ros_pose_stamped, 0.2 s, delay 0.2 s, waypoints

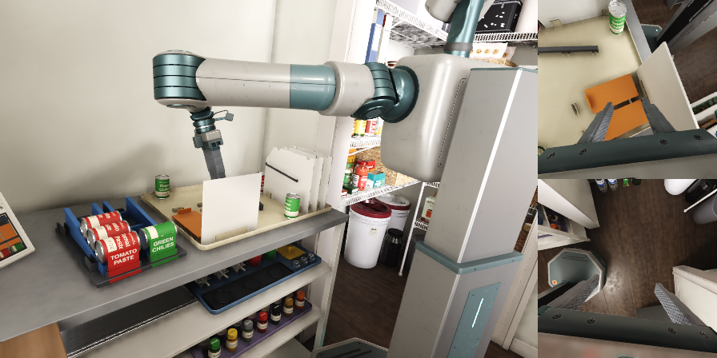R 278 -497 143, 0 0 -100, 0 -100 0, 128. L 396 505 157, -17 -25 -95, -98 -9 20, 66. Base. Camera -527 752 467, 87 -40 -29, -39 -92 10
right_pose: {position: {x: 0.2780, y: -0.4972, z: 0.1427}, orientation: {x: -1.000, y: 0.000, z: 0.001, w: 0.000}}
right_gripper: {position: 0.1280}
left_pose: {position: {x: 0.3960, y: 0.5052, z: 0.1569}, orientation: {x: 0.739, y: -0.656, z: 0.021, w: 0.151}}
left_gripper: {position: 0.0662}
base: {forward: 0.0000, left: 0.0000, turn_left: 0.000}

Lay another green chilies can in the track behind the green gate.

right_pose: {position: {x: 0.2781, y: -0.4975, z: 0.1426}, orientation: {x: -1.000, y: 0.000, z: 0.001, w: 0.001}}
left_pose: {position: {x: 0.4082, y: 0.3870, z: 0.1430}, orientation: {x: 0.659, y: -0.687, z: 0.151, w: 0.268}}
base: {forward: 0.0000, left: -0.0001, turn_left: 0.000}
